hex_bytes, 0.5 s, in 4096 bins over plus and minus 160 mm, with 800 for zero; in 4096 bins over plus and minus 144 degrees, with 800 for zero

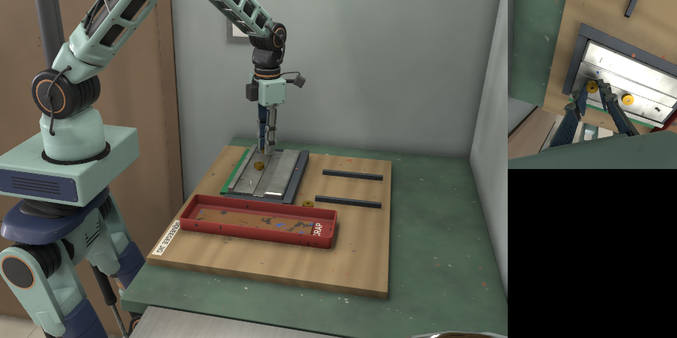R 32 566 1290, 0 100 1, 39 1 -92, 25. Base. Camera 644, 0 44 90, 100 0 0

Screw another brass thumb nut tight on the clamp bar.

8017FB80F7FE7FAB83E3A800800800
